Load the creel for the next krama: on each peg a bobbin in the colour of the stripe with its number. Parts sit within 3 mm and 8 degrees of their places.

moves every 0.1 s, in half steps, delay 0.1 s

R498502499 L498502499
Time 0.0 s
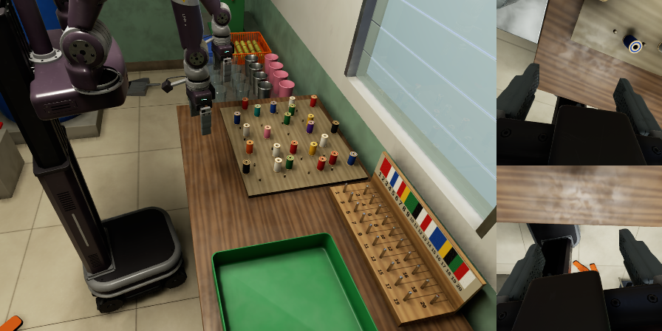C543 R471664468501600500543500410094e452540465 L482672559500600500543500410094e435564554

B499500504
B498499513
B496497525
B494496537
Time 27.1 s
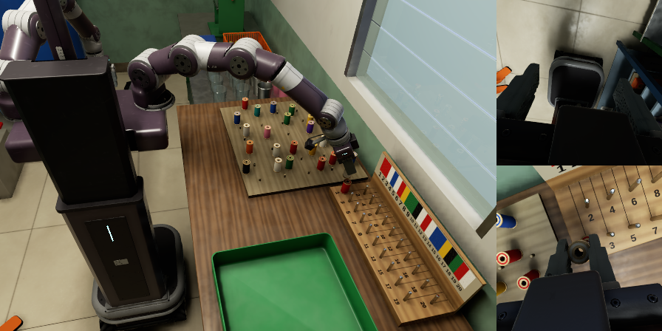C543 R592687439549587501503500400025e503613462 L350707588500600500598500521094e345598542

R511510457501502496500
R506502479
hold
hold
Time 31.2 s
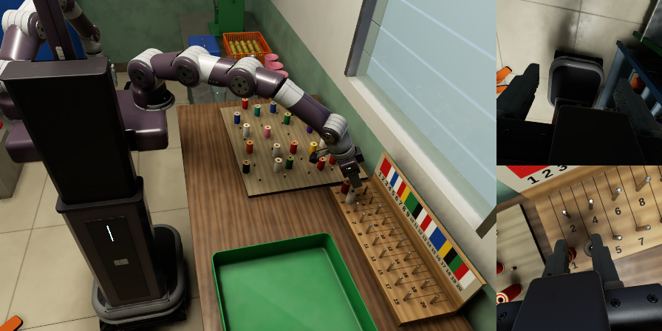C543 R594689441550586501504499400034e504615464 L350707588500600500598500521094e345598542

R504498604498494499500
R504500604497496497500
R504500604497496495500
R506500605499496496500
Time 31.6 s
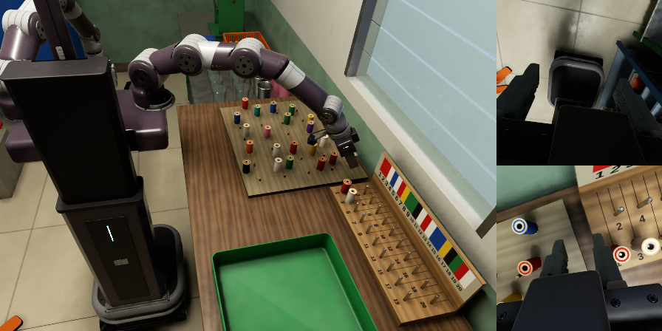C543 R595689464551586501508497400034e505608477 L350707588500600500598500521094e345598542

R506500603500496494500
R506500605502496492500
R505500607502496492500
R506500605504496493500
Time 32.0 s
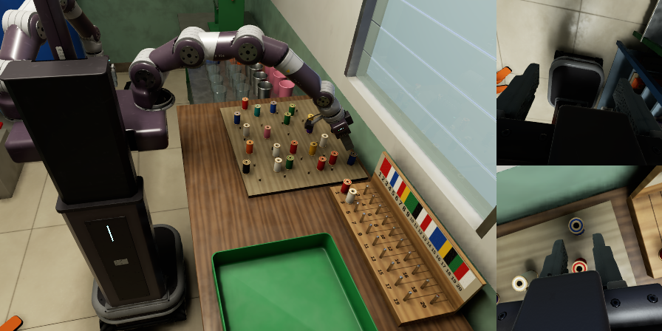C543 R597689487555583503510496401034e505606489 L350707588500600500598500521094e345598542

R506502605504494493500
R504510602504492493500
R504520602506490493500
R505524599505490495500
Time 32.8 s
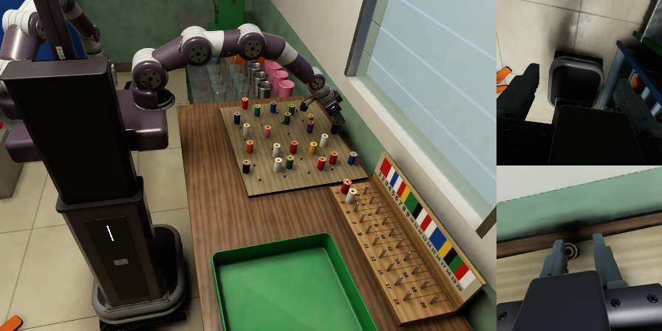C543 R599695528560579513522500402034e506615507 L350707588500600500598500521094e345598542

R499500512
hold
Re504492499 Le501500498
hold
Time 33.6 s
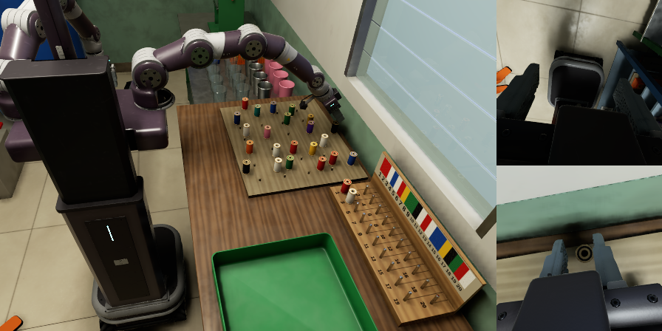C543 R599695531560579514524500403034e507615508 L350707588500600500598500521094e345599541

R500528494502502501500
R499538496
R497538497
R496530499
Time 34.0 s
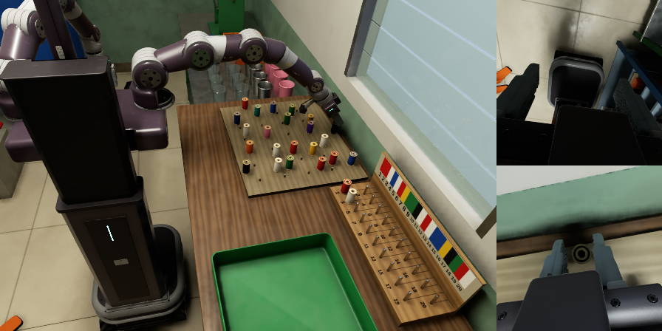C543 R599702530559579514523500403034e508620508 L350707588500600500598500521094e345599541

R498520499
R498510499
R499504498
hold
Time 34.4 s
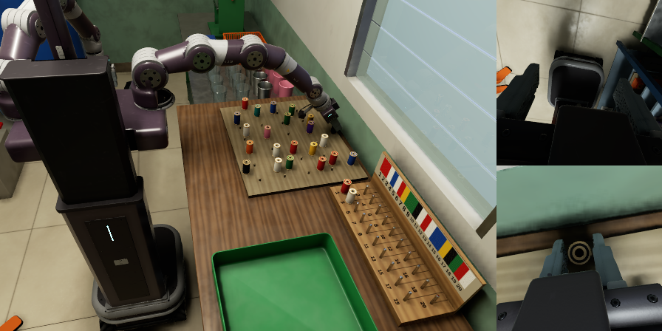C543 R599705530560579514523500403034e508623508 L350707588500600500598500521094e345598541

hold
R498500499
R498500499500500500488
hold
hold
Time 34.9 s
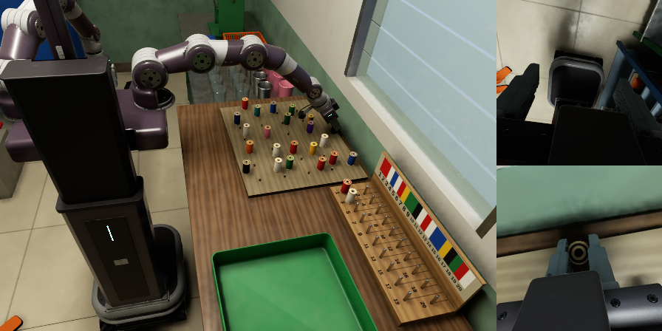C543 R599706530560579514523500403025e508623508 L350707588500600500598500521094e345599541

hold
R498500499500500500497
hold
hold
hold
R499500498
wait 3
R497488497
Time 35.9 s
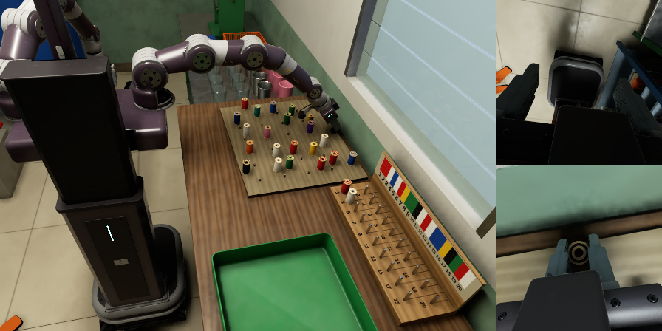C543 R599706530560579514523500403025e508623508 L350707588500600500598500521094e345599541

R497476497
R498462499
R498452499
R496444499501500498500
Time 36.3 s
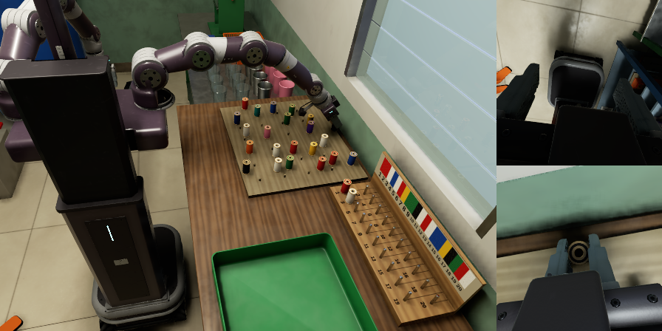C543 R599698530560579514523500403025e507617508 L350707588500600500598500521094e345599541

R493444496
R486448496
R481452495
R479464494
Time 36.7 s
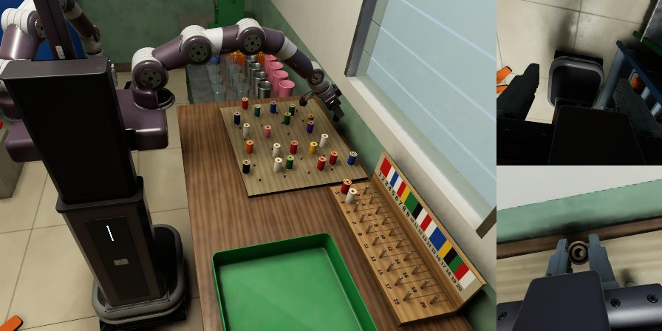C543 R597687529561578514523500403025e504606507 L350707588500600500598500521094e345599541

R481478495
R486492496499500502500
hold
hold
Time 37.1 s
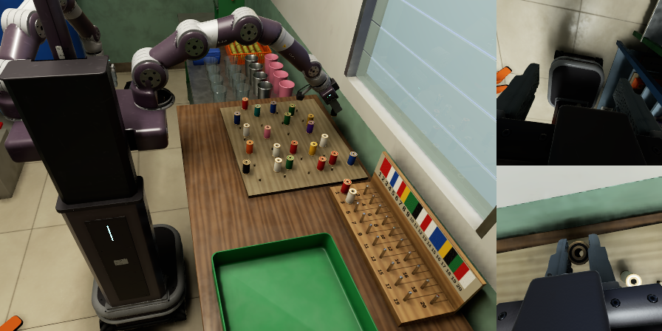C543 R594684529560579514523500403025e503602507 L350707588500600500598500521094e345599541

hold
hold
B493500500
B481500501
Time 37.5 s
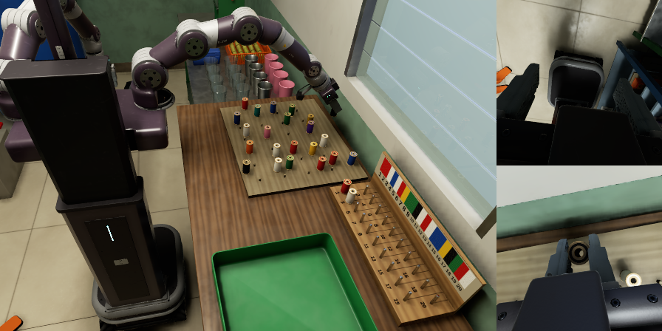C543 R594684529560579514523500403025e503602506 L350707588500600500598500521094e345598541

B467501501
B456501501
B447501501
B441501502
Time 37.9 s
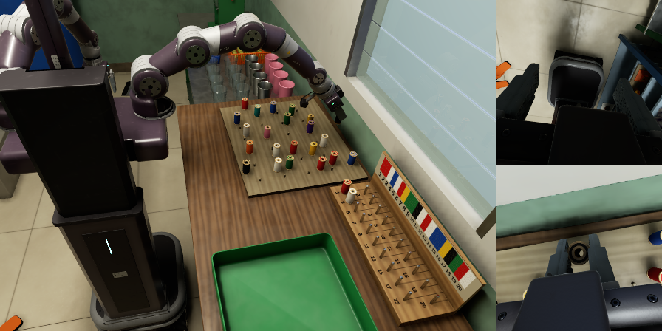C543 R598684511560579514523500403025e506602489 L353707570500600500598500522094e348598523

B439501502
B439501502
B441501501
B448501501
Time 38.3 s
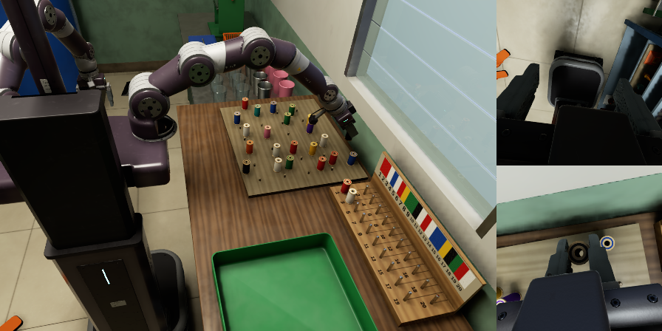C543 R602684486560579515524500403025e511602464 L358707543500600500598500522094e353599497

B458500501
B469500501
B482500501
hold
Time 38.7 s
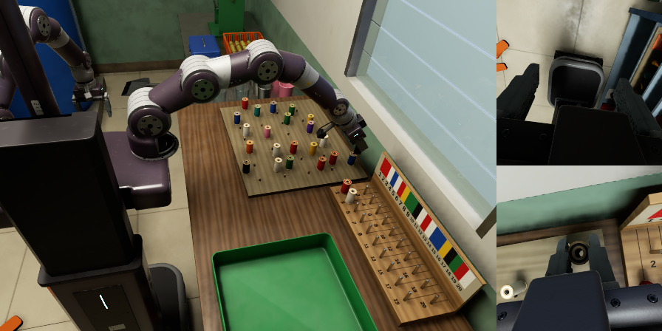C543 R605684472560579515524501403025e514602450 L361706529500600501597500522094e356598483

hold
hold
hold
hold
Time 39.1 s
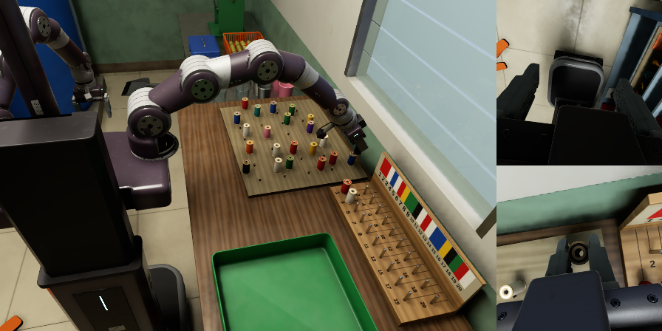C543 R605684473560579515524500403025e514602450 L360707530500600500597500522094e356599483

hold
hold
R495500480500502500500
R489500456500506500500
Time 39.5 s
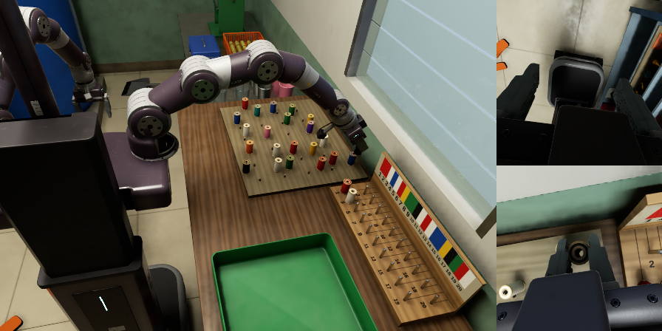C543 R605684470560579514523500403025e514601449 L360707530500600500597500522094e356599483

R486500428500510500500
R487500408498512501500
R490502396496514501500
R494502389494512500500
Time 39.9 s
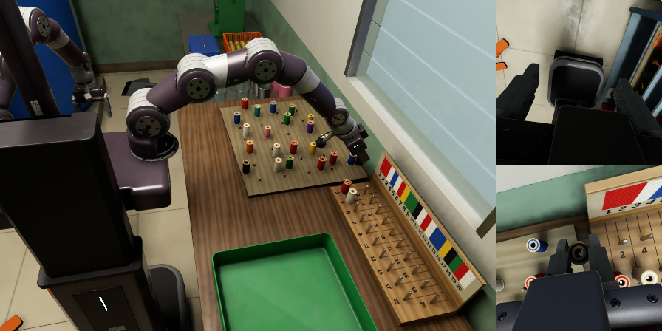C543 R603684454561579509515499401025e513597441 L360707530500600500597500522094e356599483

R501502386494512500500
R509502389493512502500
R516502392493512502500
R522502394494510500500
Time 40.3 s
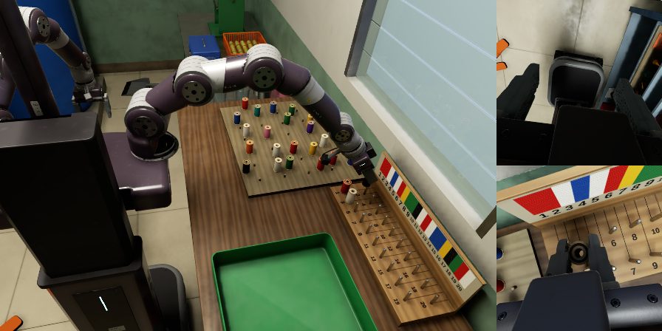C543 R606684428560580499506494400025e514598431 L360707530500600500597500522094e356599483

R529502396498508499500
R535502400502506499500
R536506410507504498500
R535512422509502496500
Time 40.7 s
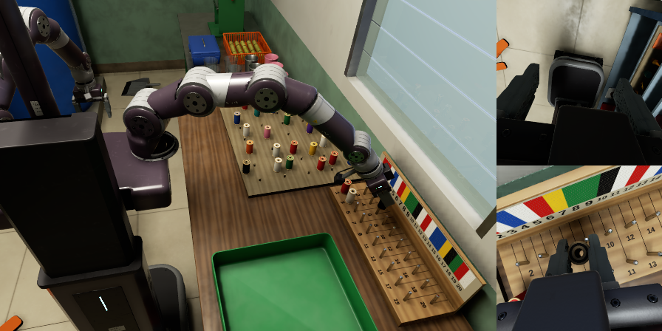C543 R613685407560580499502497400025e517607420 L360707529500600500597500522094e356599483

R527510443507500496500
R520506464
R511502482501500496500
hold
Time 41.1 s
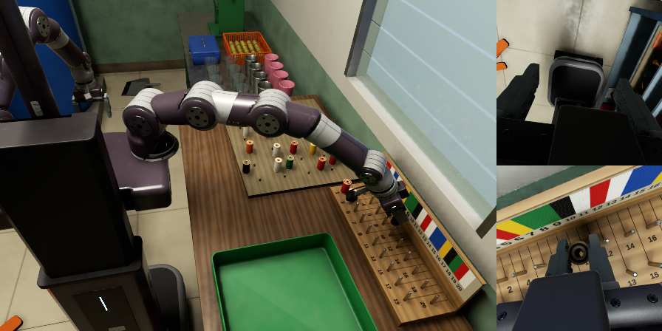C543 R617687400561579501502500400025e519616414 L360707529500600500597500522094e356599483

R498498499
hold
R498502499
R501514502
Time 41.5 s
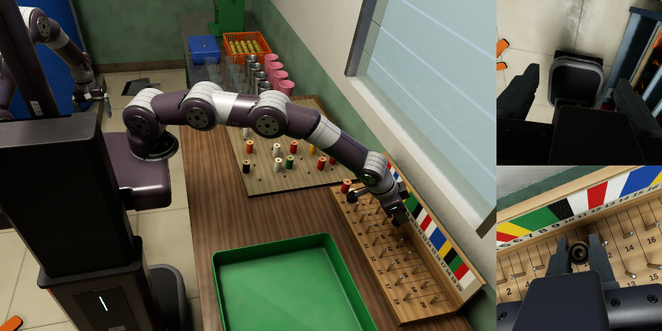C543 R617687400562579501502500400025e519616414 L360707529500600500597500522094e356599483

R503524505502500501500
R503524503
R500518500
R498516499
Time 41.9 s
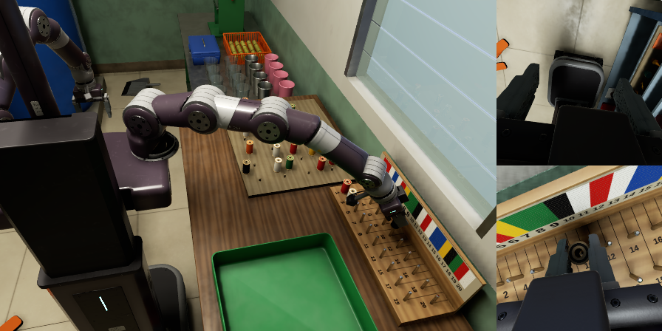C543 R618691401561579502502500400025e520620414 L360707529500600500597500522094e356598483

R498520501
R498526501
R498532499
R498532499
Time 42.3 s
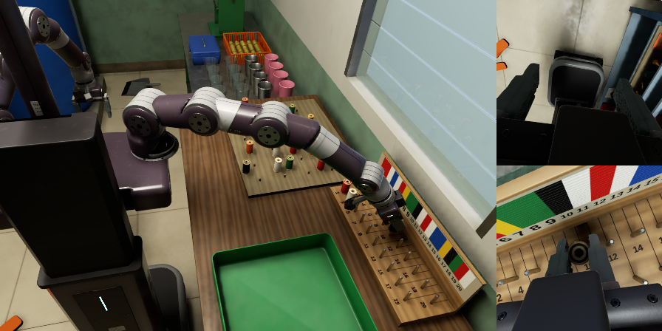C543 R618697401561579502502500400025e520624414 L360707529500600500597500522094e356599483

R498530499
R498522499
R496514499
hold
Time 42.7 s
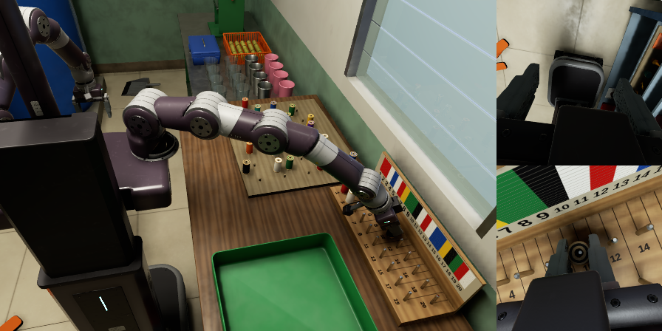C543 R618701401562579502502500400025e520628414 L360707529500600500597500522094e356598483

hold
hold
R496502499499502502510
R496502499499502502505
